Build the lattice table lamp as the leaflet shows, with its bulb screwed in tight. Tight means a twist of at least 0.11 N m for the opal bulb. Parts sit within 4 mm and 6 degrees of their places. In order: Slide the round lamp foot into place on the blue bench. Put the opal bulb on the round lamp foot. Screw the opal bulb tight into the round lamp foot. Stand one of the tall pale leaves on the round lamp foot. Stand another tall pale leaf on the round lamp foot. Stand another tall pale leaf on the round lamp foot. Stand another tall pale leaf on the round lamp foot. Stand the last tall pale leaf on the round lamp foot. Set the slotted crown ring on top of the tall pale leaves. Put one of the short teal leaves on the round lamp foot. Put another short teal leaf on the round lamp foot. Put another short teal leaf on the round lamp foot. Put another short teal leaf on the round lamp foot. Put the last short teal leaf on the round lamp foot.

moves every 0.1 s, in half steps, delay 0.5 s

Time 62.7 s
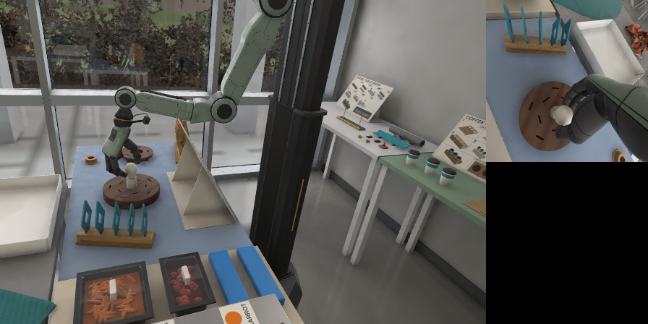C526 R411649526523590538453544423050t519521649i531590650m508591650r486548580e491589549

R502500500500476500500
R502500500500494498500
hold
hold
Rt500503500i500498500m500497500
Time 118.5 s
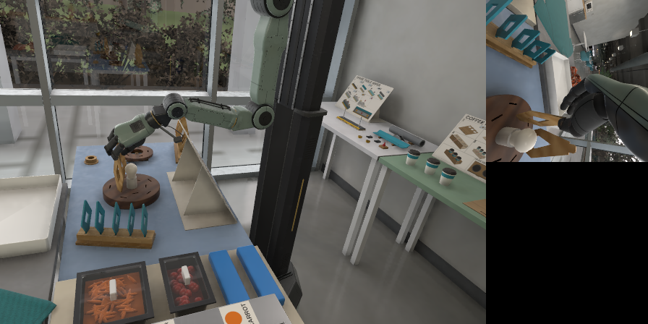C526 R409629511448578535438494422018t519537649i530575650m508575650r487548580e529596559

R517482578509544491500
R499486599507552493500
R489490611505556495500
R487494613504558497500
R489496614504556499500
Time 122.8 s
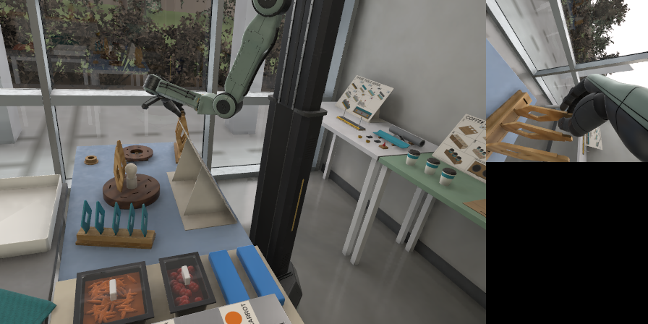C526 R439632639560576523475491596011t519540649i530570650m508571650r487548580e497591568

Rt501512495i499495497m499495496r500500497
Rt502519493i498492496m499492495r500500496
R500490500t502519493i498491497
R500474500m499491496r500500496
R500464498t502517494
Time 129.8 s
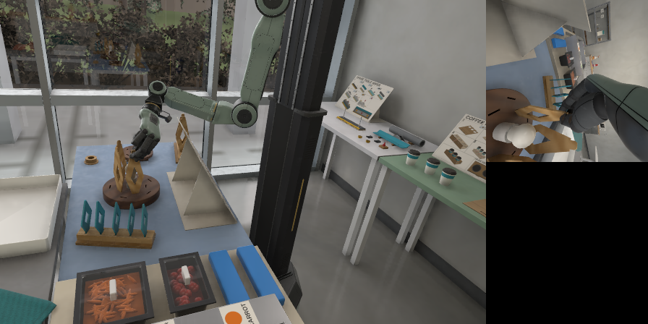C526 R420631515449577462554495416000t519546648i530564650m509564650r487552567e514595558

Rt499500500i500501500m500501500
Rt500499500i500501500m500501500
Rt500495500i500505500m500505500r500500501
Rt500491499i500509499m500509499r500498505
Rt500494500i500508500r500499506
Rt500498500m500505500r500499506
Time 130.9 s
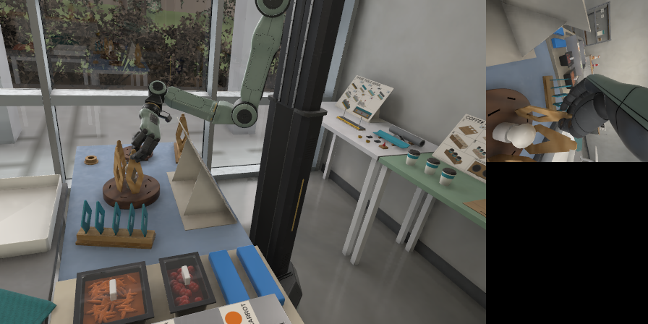C526 R420631515449577462554495416019t519537649i530574650m509575649r487551573e514595558

R518474512
R524464515
R526462517
R523470519502504498500
R511484523505510493500
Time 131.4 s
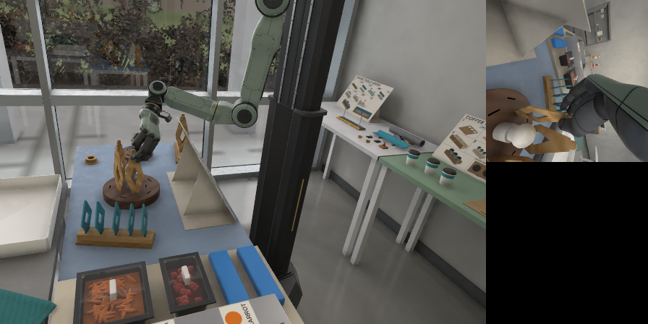C526 R420630516449577462554495416018t519538649i531574650m509575650r487548580e514595558

R501494534510518486500
R495498549515530480500
R494498561519542475500
R495494569521548473500
R496492573519552473500
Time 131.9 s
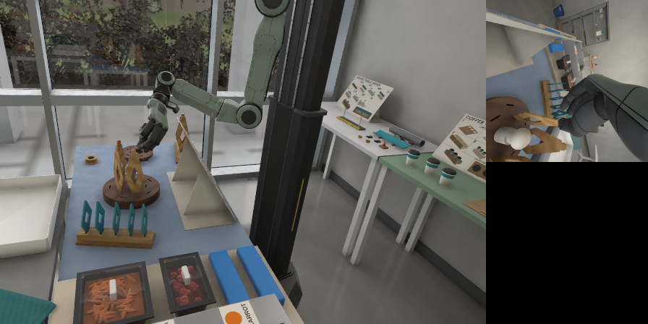C526 R426622521449579466551496414018t519538649i531574650m509575650r487548580e519596558

R498494571519554475500
R497496569519556477500
R497498567517558479500
R499498565515558480500
R498498563516558482500
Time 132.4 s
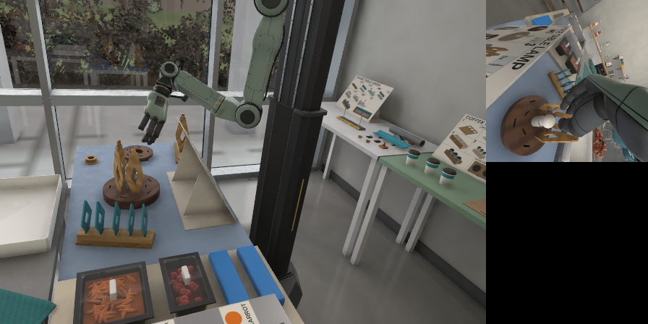C526 R426622540462593498513503401018t519538649i531574650m509575650r487548580e518596559

R498500561516558484500
R498502561514558486500
R498500559515558488500
R498500559515560490500
R500500557515560492500
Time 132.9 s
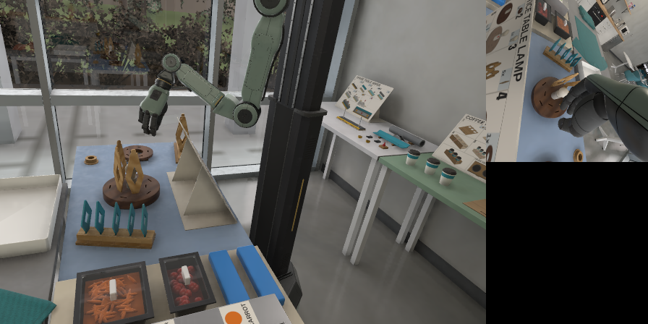C526 R426621560489596526462520410018t519538649i531574650m509575650r487548580e516595559

R500498557517560492500
R500498557517558494500
R499498555518558498500
R501500554518560500500
R503500554518560502500
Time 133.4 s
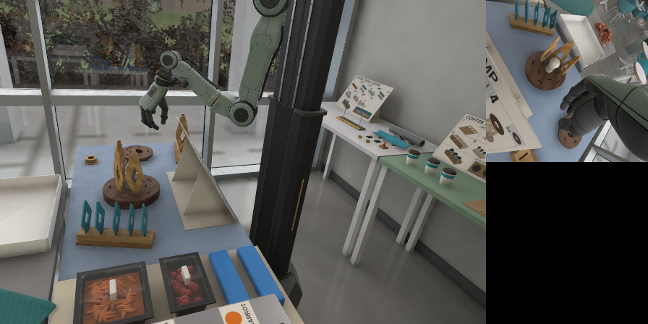C526 R428621577519592535423536448018t519538649i531574650m509575650r487548580e512595560

R503498554519558504500
R503498554521558503500
R506500556523558505500
R508500555523556507500
R510498555525556507500
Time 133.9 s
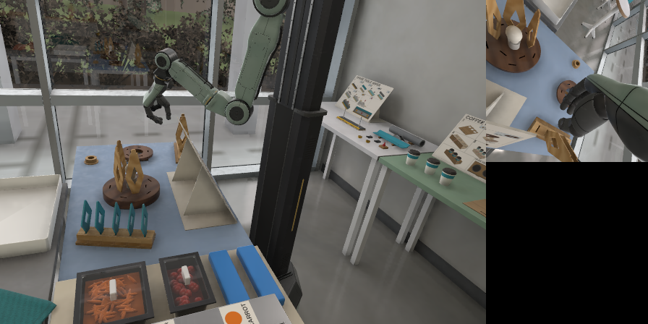C526 R429621592541586530409542504018t519538649i531574650m509575650r487548580e508594561

R512498555527554508500
R512498555530552510500
R514496555530552510500
R513494553532550512500
R513494553534546512500
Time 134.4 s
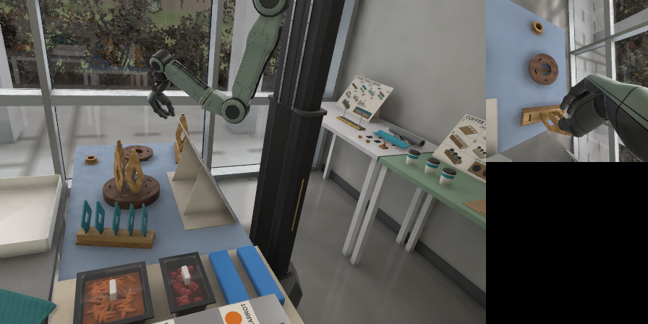C526 R432620607551583520426531560018t519538649i531574650m509575650r487548580e504593563

R512494543530536510500
R508496529521524507500
R504498516512514502500
hold
R500500500502500500500
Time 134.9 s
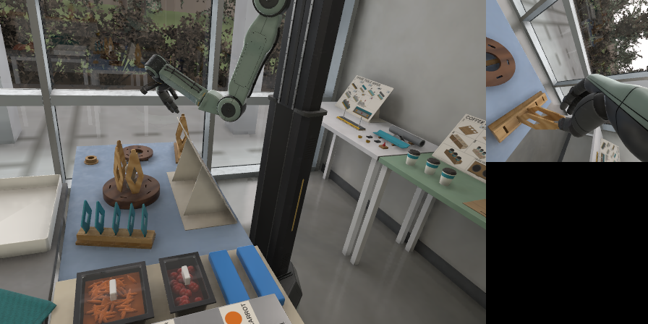C526 R435619621551584518460505591018t519538649i531574650m509575650r487548580e501593564

hold
hold
R506518501t500499500i500501500
R515536504
R519544504
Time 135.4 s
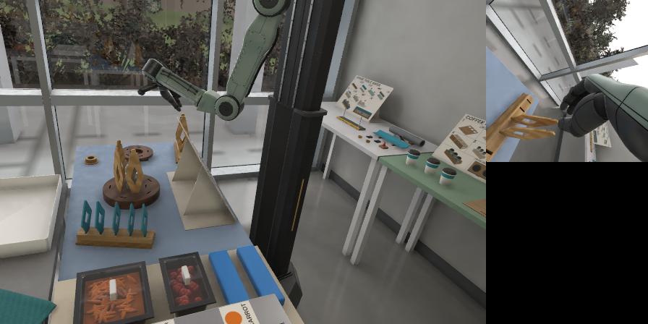C526 R437618627551584520476491597018t519538649i531574650m509575650r487548580e499592565

R519546504
R517540504
R512532502
R506518501
hold
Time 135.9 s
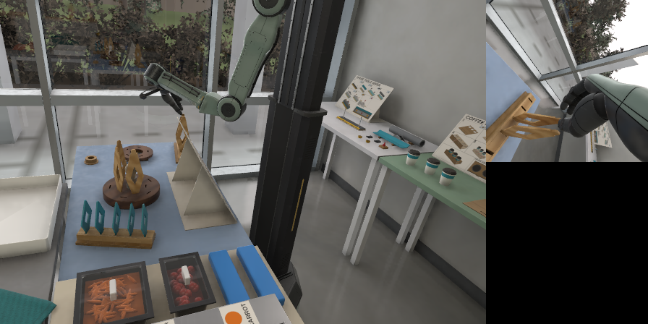C526 R439623627551583521476491597019t519537649i531575650m509575650r487548580e501593564

R500500500
hold
Rt501502500i500498500m500498500
Rt501505500i500495500m500495500
hold
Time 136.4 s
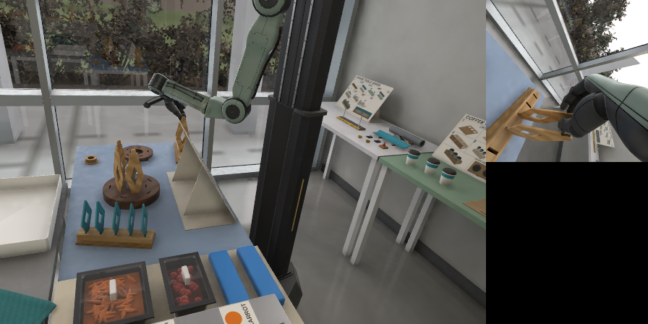C526 R442632628551584521476491597019t519537649i531575650m509575650r487548580e506594563

Rt500505500i500494500m500495500
Rt500504500i500494500m500495500
Rt500504500i500494500m500495500
Rt500504500i499494500m500495500
Rt500505500i499495500m500495500
Rt500504499i499498499m499498499
Rt501512496i499495497m499496497r500500497
Rt502519492i498492496m499493495r500500496
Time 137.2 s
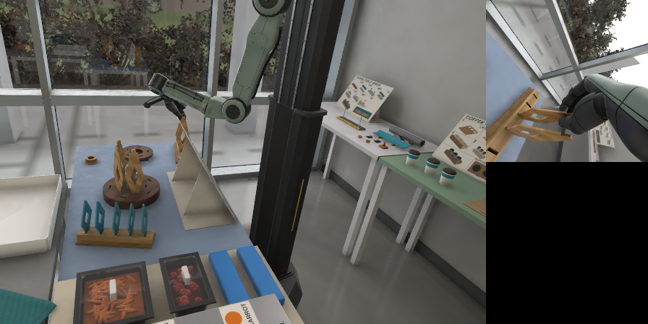C526 R442632628551584521476491597005t520544649i531567650m509568650r487548580e506594563

Rm499492495
R500496500t502518493i498490496m499490495r500500496
R500482500m499491496
R500466498r500500497
R500462498r500501497
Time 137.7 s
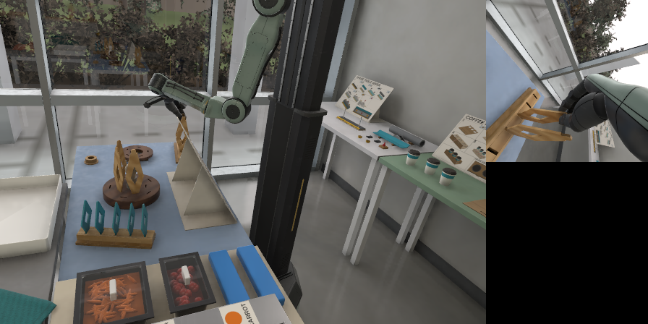C526 R442632628551584521476491597000t519546649i531564650m508565650r487548578e506594563

R500466498
R500480500r500501497
R500494500
Rr500501497
hold
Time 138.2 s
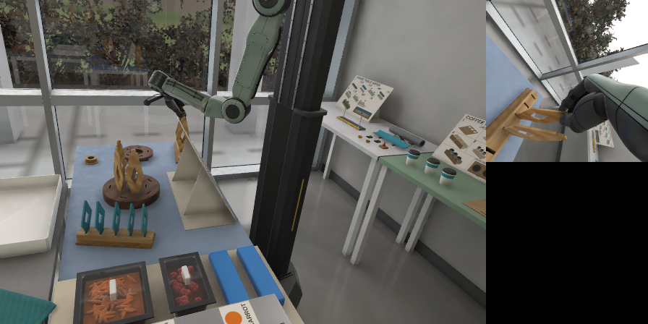C526 R442627628551584521476491597000t520547648i531564650m508565649r487548573e505594563

R498498498502498500500
R479490491506492499500r500501499
R455482480508484497500
R434474459509472495500
R425472438510464497500
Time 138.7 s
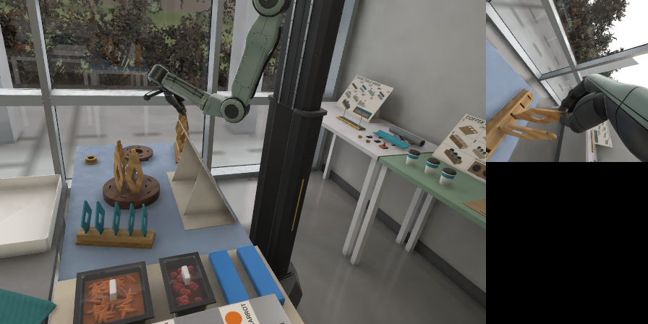C526 R442623628551584521476491597000t520547648i531564650m508565649r487550568e505594564

R434478418504460499500
R451486404498458500500
R474494395490458501500
R491500390484456502500
R507504390482456502500
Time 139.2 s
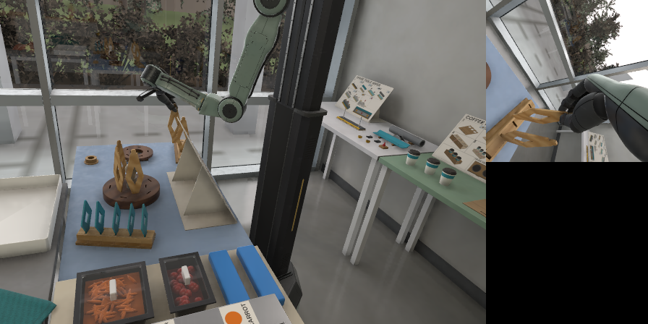C526 R428618619547580537456485589000t520547648i531564650m508565649r487551567e501593561

R515504389482456502500
R517502389486454500500
R519502390490454499500
R519506388492452499500
R517508389496450499500
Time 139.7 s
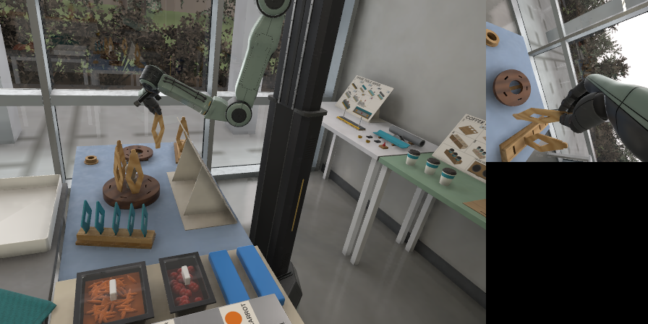C526 R420616594531583546427490567000t520547648i531564650m508565649r487551567e508594556

R517510389500450498500
R519514388504450499500
R520514394504452499500
R522514406504456499500
R517512431502466500500
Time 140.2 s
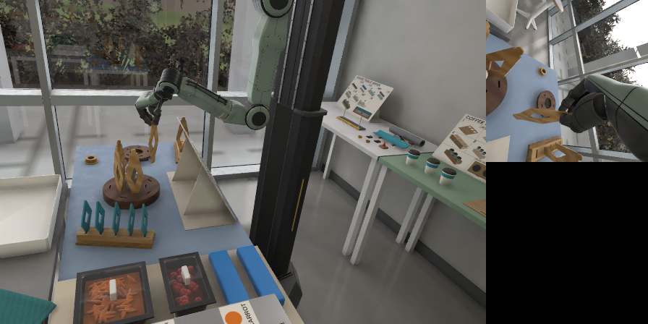C526 R424617560507587549403494524000t520547648i531564650m508565649r487551567e526596558

R510510454500478500500
R494508473500488500500
R484508484500494500500
R487506492
hold
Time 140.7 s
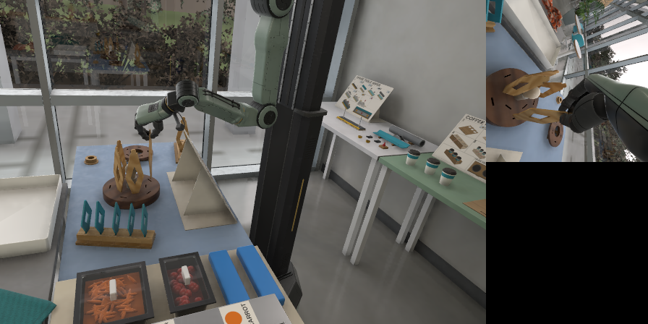C526 R428620533485584552402494482000t520547648i531564650m508565649r487551567e532596562

hold
hold
hold
R495508497498498500500
R491514493
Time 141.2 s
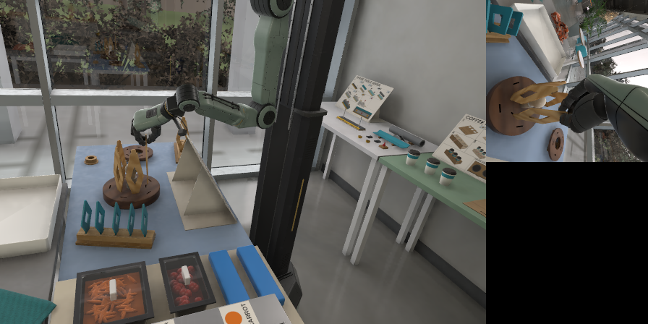C526 R426622529482584552403494477000t520547648i531564650m508565649r487551567e530596561

R493516495500498500500
R498516498
R500518500
R500522500
R500524500
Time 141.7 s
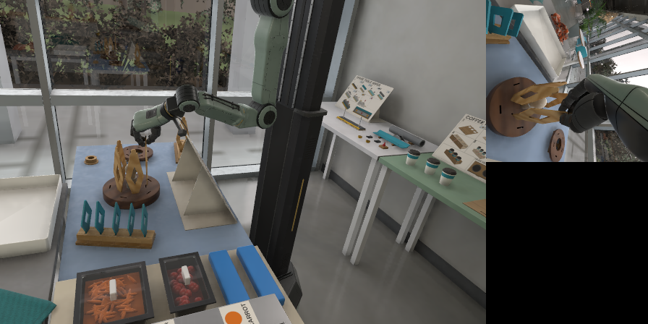C526 R425623528482584551403493476000t520547648i531564650m508565649r487551567e530596561

R500524500
R500516500
hold
hold
Rt501513496i498492497m499493497
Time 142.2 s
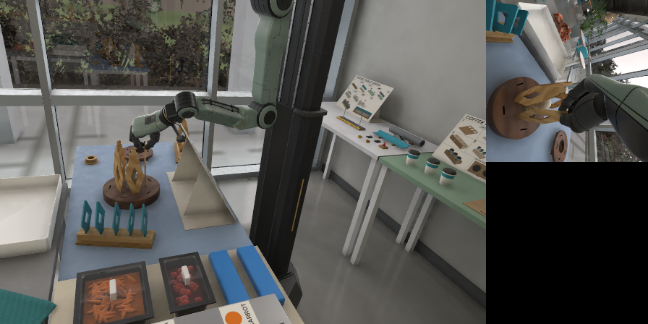C526 R424629528481584551403494475000t520547648i531564650m508565649r487551567e531596562

Rt500505499i499497499m500498499
Rt500499500i500501500m500501500
hold
Ri500501500m500501500
Rt500500499i500501500m500501500
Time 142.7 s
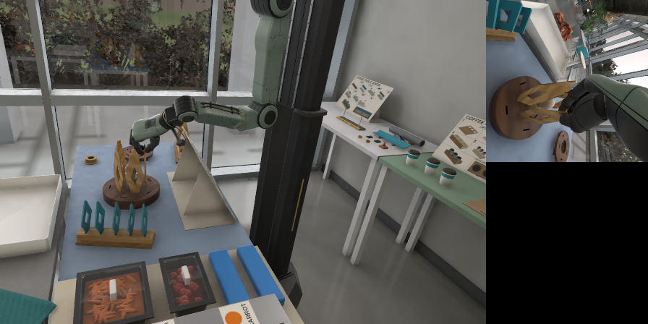C526 R424631528481584551403493475000t519546648i531564650m508565649r487551567e531596562

Rt500498500i500503500m500503500
Rt500493500i500509500m500508500r500499504
Rt500492500r500497507
Rt500495500r500497508
Rr500499507
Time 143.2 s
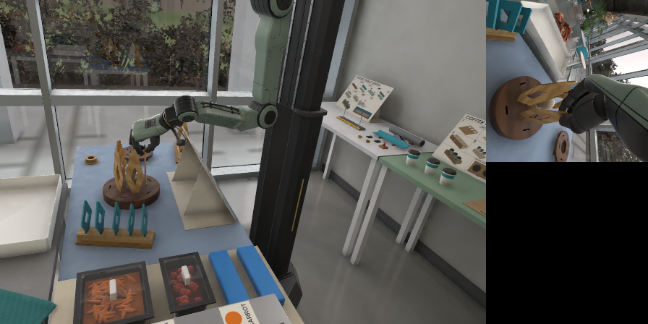C526 R424631528481584551403493475003t519544648i531566650m508567650r487551567e531596562

Rr500500505
Ri499500500r500500504
hold
R500496500
R499478496
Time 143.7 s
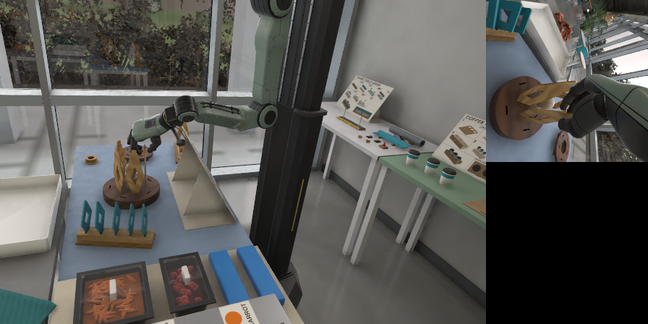C526 R424631528481584551403493475018t519537648i531575650m508574650r487548575e531596562

R501460492
R503450492
R503450494
R500464502500504500500
R498480514498508500500
R493492539496518499500
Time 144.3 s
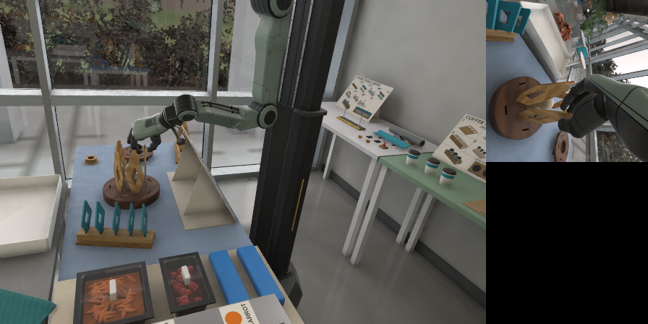C526 R424629528481584551403493475018t519537648i530575650m508574650r487548580e531596562

R491500566494530499500
R491504594492542499500
R493504614490550499500
R498502621492552499500
R504500621494554499500
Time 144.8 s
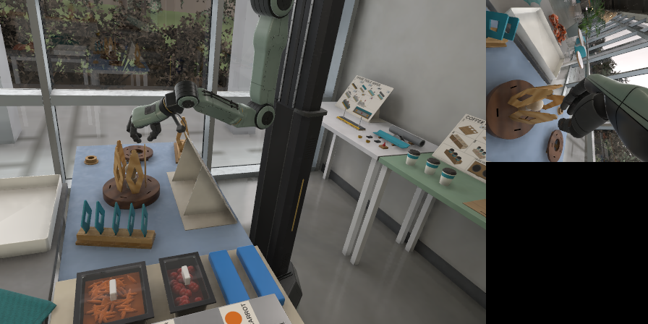C526 R425618529483585550402493480018t519537648i530575650m508574650r487548580e528596559

R508498620496554501500
R512496621496554501500
R518496621496556501500
R521496622498558500500
R523496622496560503500
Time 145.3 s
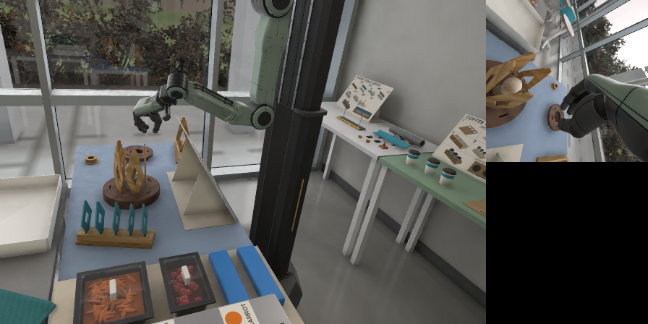C526 R424619557506589544403495523018t519537648i530575650m508574650r487548580e527596558

R526496620495562505500
R532496615497562506500
R531496609497558508500
R526496585499546508500
R520496558501530504500
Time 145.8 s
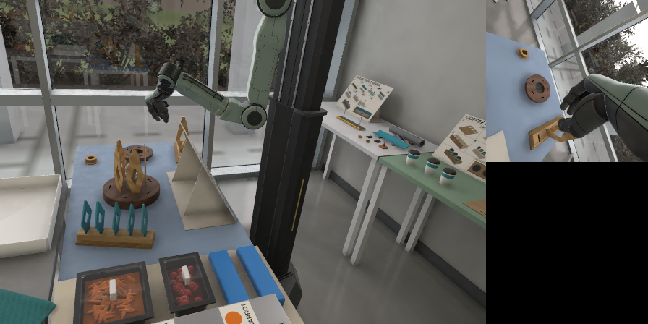C526 R430619590526592530429497570018t519537648i530575650m508574650r487548580e518596558

R512498529502516502500
hold
R500500500
hold
R500502498m500501500
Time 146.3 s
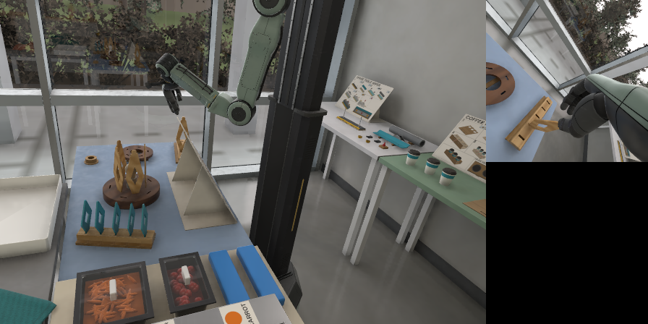C526 R437618616530595510470499595018t519537648i530575650m508575650r487548580e510595561

R508514487508500501500
R517528477515500504500
R522540485
R522546497504500501500
R519546504
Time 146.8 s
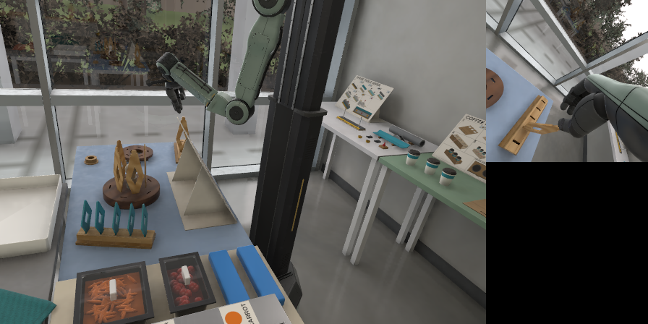C526 R439618619530595509477498597018t519537648i530575650m508575650r487548580e509595562

R513538504
R508520503
R502504500
hold
hold
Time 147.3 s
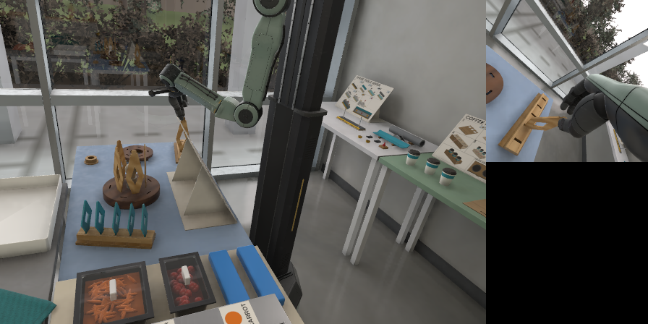C526 R443627617528595516477490597019t519537648i530575650m508575650r487548580e520596559

Rt500501500i500498500m500498500
Rt500504500i500495500m500495500
Ri500495500m500495500
Rt500504501i500495500m500495500
Rt500503501i500494500m500495500
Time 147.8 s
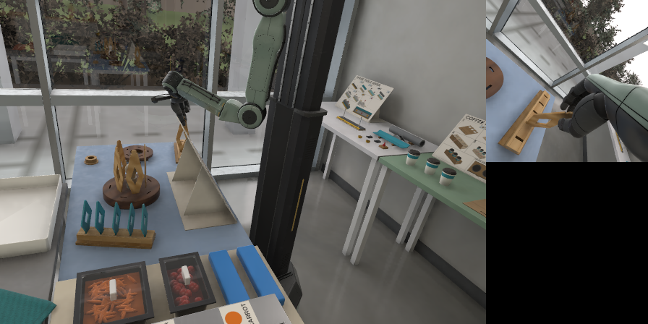C526 R445631617528595516477491597019t519537648i530575650m508575650r487548580e521596559

Rt500504500i500494500m500495500
Rt500506500i500494500m500495500
Rt500506500m500495500
Rt500503499i500498499m500498499
Rt501510496i499495497m500496497r500500498
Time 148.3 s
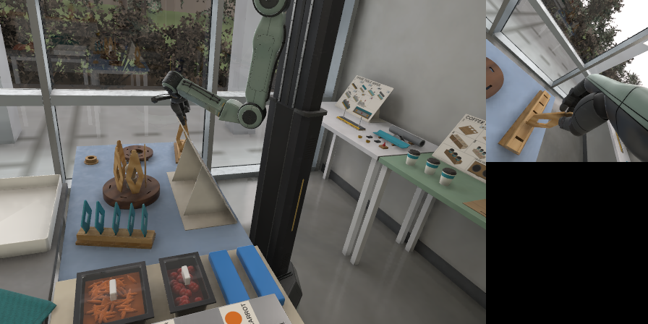C526 R445631617528595516477491597009t519541649i530569650m508570650r487548580e521596559

Rt502517493i498491496m499493495r500500496
Rt502519492i498491496m499492495
R500498500t502519493i498490497m499491496r500500496
R502482500r500500497
R502466498r500500497
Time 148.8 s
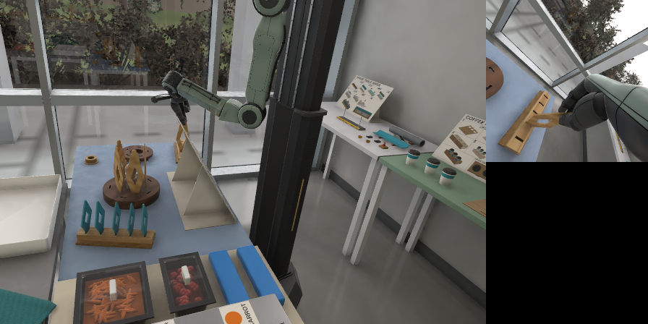C526 R445631617528595516477491597001t519544650i531564650m508565650r487548580e521596559

R500462498i497491496m499492496r500501497
R500466500
R500480500t503519493r500501497
hold
Rr500501497
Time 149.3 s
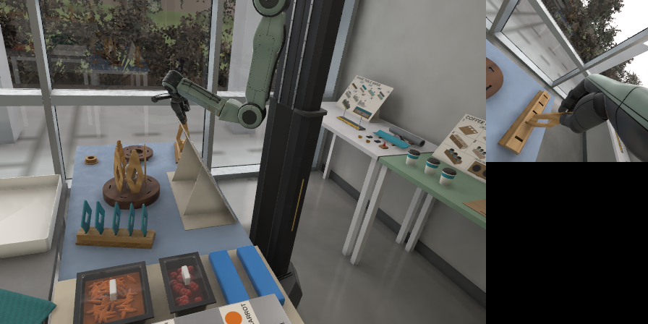C526 R445629617528595516477490597000t519546648i531563650m508564649r487548574e521596559

hold
R500498498500498500500
R494496489498486498500r500502499
R487492478495474497500
R481488466494458497500
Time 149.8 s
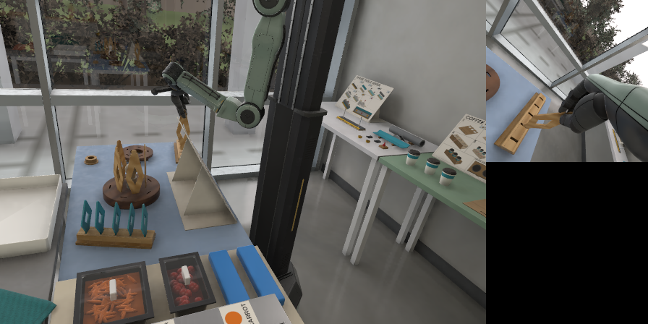C526 R445623617528595516477491597000t519546648i530563650m508564649r487550569e520596559

R478484455493446495500
R477482449493440495500
R475482447493438495500
R474486445493438495500
R474488443495438495500
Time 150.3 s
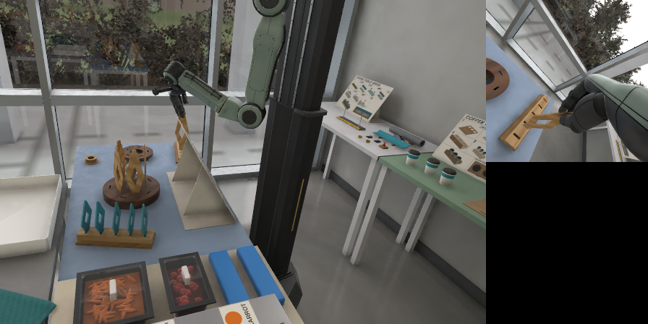C526 R443622613527595518463493593000t519546648i530563650m508564649r487552567e521596559

R474488443495438497500
R476490441494438497500
R476494441494438497500
R474496441494438499500
R474500439494438499500
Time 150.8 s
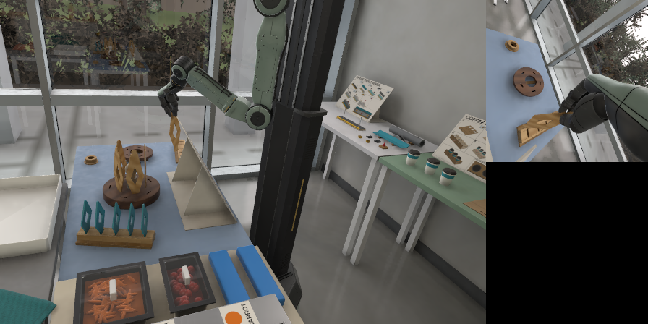C526 R435617598519594528415502552000t519546648i530563650m508564649r487552567e529596557

R472502439492438499500
R472502441490438501500
R474502441490438503500
R476502441493438505500
R476500443493438507500
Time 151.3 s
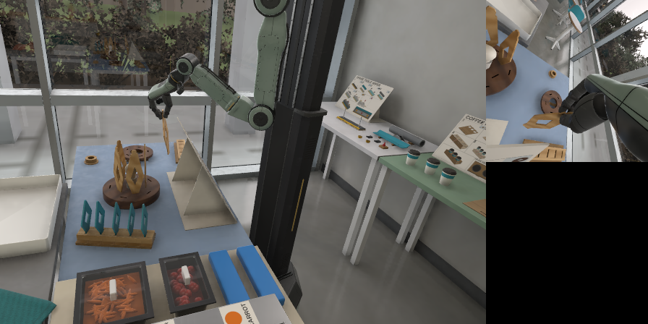C526 R428615583505595531400505501000t519546648i530563650m508564649r487552567e531596557

R478504444493438507500
R481508448495440507500
R485512450495438505500
R489518449494438503500
R492518453494440503500
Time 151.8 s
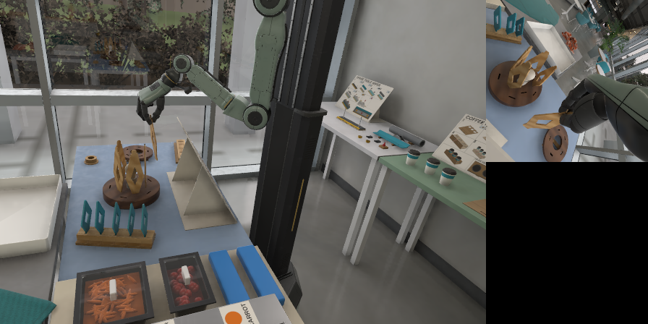C526 R419616564484596522421501439000t519546648i530563650m508564649r487552567e525596558

R492516457494446503500
R494514456494460503500
R497510460494474501500
R499506476496488501500
R501502492
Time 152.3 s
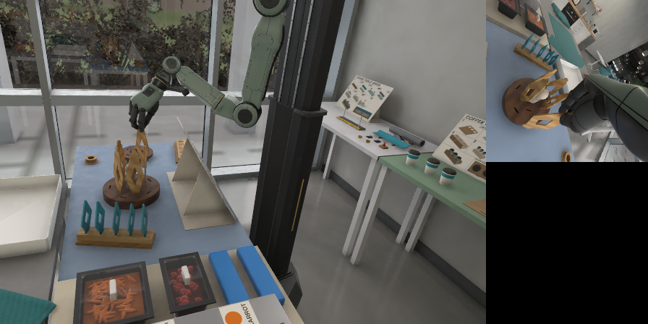C526 R414619549471596506467496406000t519546648i530563650m508564649r487552567e514595560

hold
hold
R501506492500498500500
R502512484502496500500
R500514488
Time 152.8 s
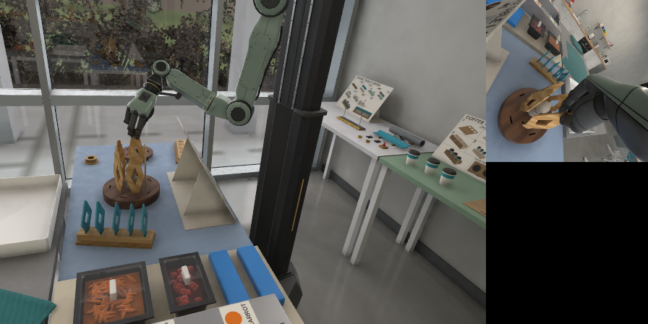C526 R413622541470595496489492401000t519546648i530563650m508564649r487552567e510595560

R499514496
R500518500
R500522500
R502524500
R500524500
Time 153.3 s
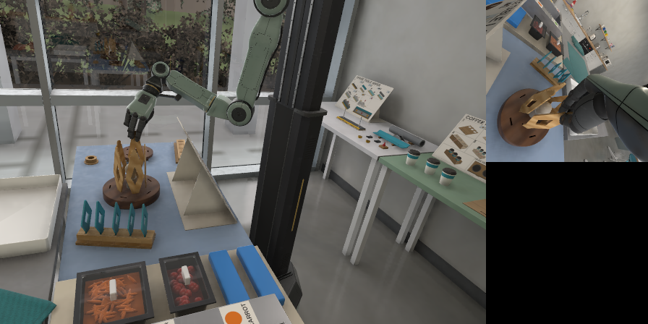C526 R414624539470595496490493401000t519546648i530563650m508564649r487552567e510595560

R500514500
hold
R500500500
hold
Rt503514495i499493497m500494497
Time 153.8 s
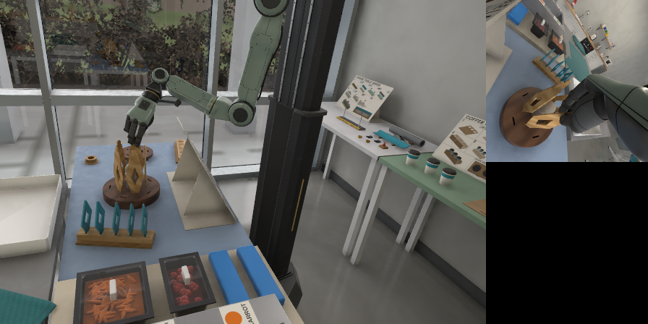C526 R414630539470595496490493401000t519546648i530563650m508564649r487552567e512595560

Rt501505499i500498499m500498499
Rt500499500i500501500m500501500
hold
Rt500499500i499501500m500501500
Rm500501500
Rt500498500i500503500m500503500
Rt500493500i500508500m500507500r500498503
Rt500490500i500512500m500510500r500497507
Rt500489500i500513500m500512500r500497508
